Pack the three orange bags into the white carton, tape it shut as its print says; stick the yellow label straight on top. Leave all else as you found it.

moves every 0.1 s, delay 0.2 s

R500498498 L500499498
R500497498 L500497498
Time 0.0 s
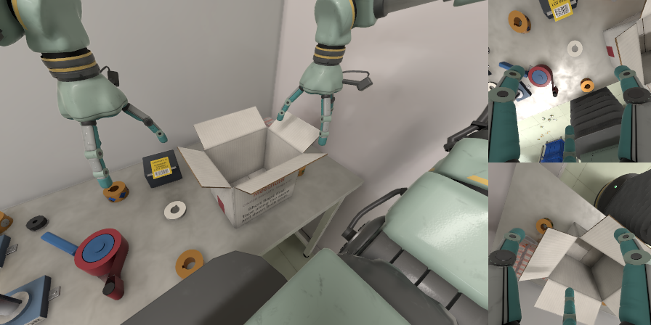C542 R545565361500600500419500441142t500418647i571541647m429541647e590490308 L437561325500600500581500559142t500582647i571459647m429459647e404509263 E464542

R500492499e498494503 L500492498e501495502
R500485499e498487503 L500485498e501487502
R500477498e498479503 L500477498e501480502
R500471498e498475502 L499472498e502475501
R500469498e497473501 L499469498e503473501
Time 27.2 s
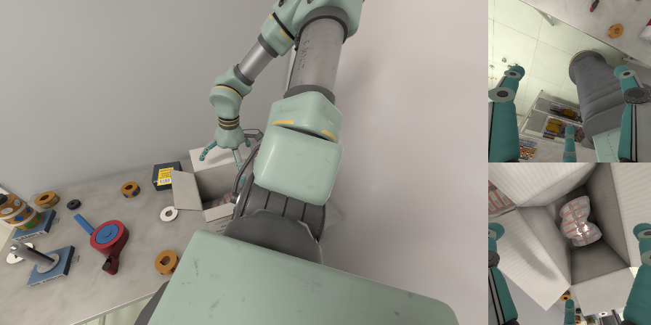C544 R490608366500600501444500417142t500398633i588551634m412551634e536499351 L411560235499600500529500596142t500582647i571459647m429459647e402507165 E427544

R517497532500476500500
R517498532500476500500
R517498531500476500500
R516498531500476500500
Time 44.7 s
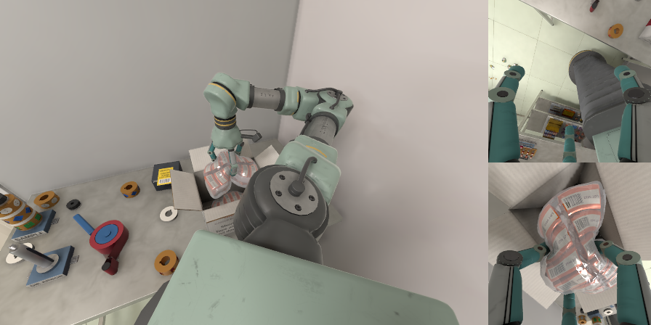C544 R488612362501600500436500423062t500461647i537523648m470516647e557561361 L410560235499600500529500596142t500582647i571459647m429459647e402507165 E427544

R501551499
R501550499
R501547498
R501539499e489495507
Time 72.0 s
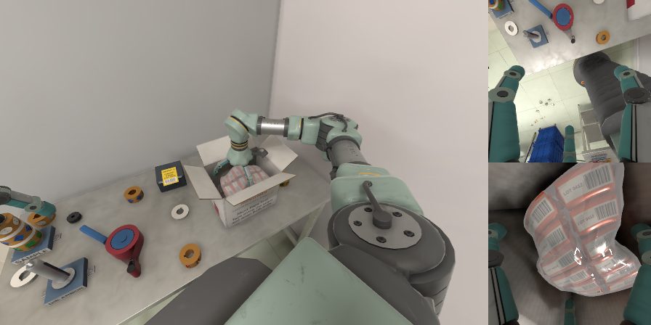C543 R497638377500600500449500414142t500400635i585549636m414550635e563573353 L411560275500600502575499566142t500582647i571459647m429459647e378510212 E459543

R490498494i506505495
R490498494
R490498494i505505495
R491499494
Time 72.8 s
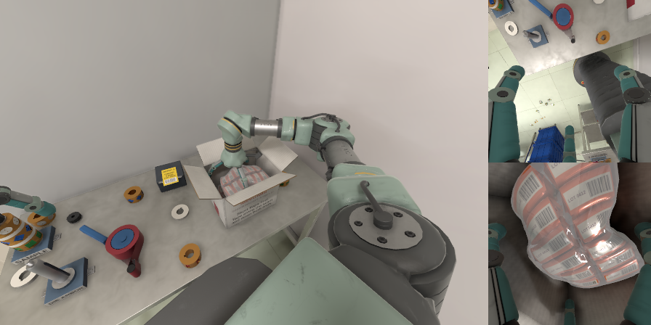C543 R491638375500600500450500414142t500400635i588550634m414550635e559574354 L411560275500600502575499566142t500582647i571459647m429459647e378510212 E459543

R482498489500510500500m496503497
R479499488500512500500i502501498m494505496
R478499488500512499500m491506494
R481499490500510499500m489506493
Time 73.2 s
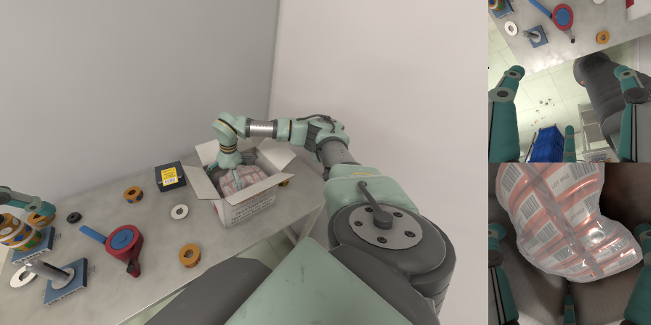C543 R486638372500600500441500419142t500400635i586551634m420546639e553576355 L411560275499600502575499566142t500582647i571459647m429459647e377510212 E459543

R486499492500507500500i505503497m488506492
R492499495500505500500i506503496m487506491
Rm486506490
Ri507504495m485507489
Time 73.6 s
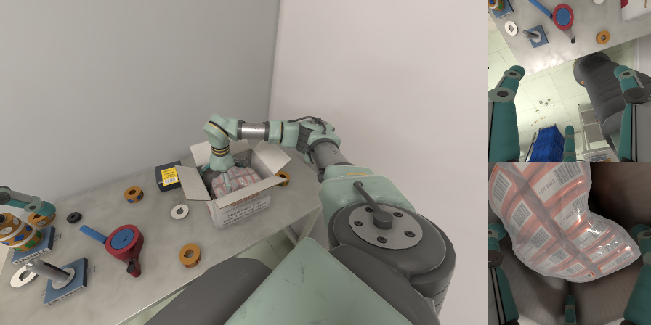C543 R481638370500600500432500427142t500400635i584549636m420548639e550577355 L411560275500600502575499566142t500582647i571459647m429459647e378510213 E459543

Ri508505494m484507488
Rm483507488
Ri509506493m482507487
Ri510506493m481507486
Ri511505492m481507485
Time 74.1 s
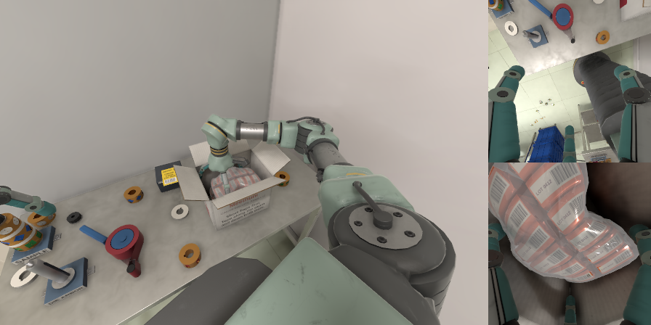C543 R480638369501600500431500427142t500400635i583549637m419549638e549577355 L411560275499600502575499566142t500582647i571459647m429459647e377510213 E459543

Rm480507484
Ri513505491m480507483
R498498499501500501500t500506504i501499501m496499499 L500501500
R499496500501497501500t500512509i493494507m506494507 L502506506501501499500
R502493501502494501500t500512508i491493507m507494506 L504514514502502497500
R506489504502489501500t500511507i489493508m510494507 L506524525503503495500
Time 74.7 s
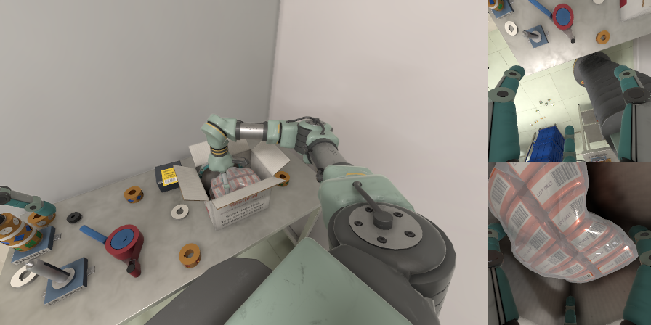C543 R480638369501600499432500427142t500403637i582549638m419548638e549577356 L411560275500600502575499566142t500582647i571459647m429459647e377510213 E459543

R509483505501487500500i494496504 L508531532504504494500
R509471505500489500500t500501501i495497503 L510536537505505493500
R509460504500492500500t500500501 L510536538505505493500
R508448504501495501500t500501501 L510537538505505492500
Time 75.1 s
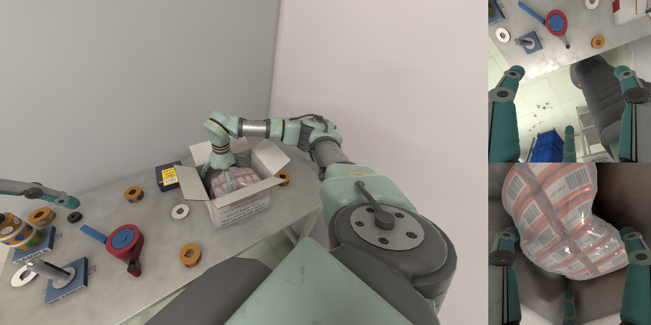C543 R483634371500600501442501419142t500416645i575544644m427542646e552573356 L413569285506600505578492563142t500582647i571459647m429459647e376518222 E459543

R510443504502495501500t500501500i498499501m502499501 L510536537505505492500
R514443508505492503500t500511503i485491505m516491505 L510536537506505493500
R519451512508488505500t500502500i500499500m501500500 L509536537506505493500
R522462515510485506500m497502499 L510536537506504493500
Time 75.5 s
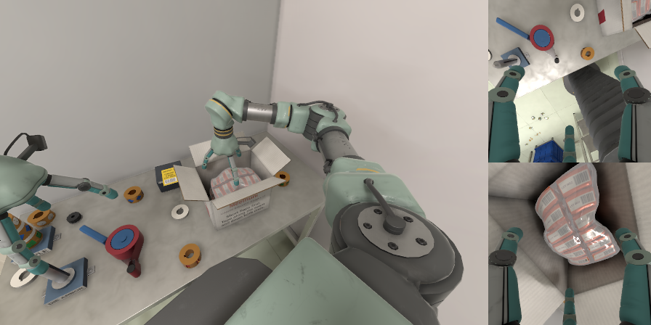C543 R486616373499600502448501415142t500416646i571541646m429541647e556562357 L417583299516598509580482557142t500582647i571459647m429459647e376530232 E459543

R523473515510484507500t500496499 L510537537505504493500
R522480515511483507500i503502499 L510537538505504493500
R522485515511483507500 L509537538505505493500
R521487515511483507500 L509536537506505492500
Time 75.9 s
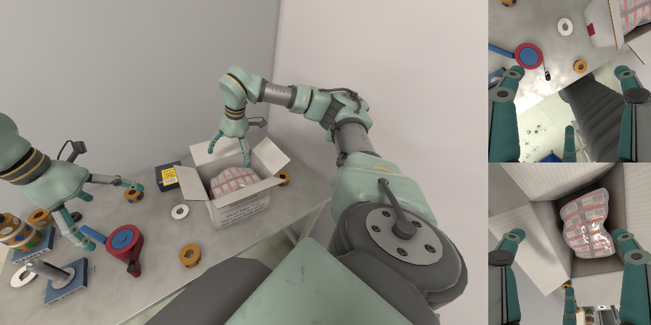C543 R493604379490599513464508407142t500418646i571540646m430541647e568557354 L421596313525596514581471551142t500582647i571459647m429459647e378542242 E459543

R521487515511483507500 L508534534505505493500
R521487515511482507500 L507528528504503494500
R522487516511483507500 L505519520503502496500
R522488516511483507500 L503510510503501498500
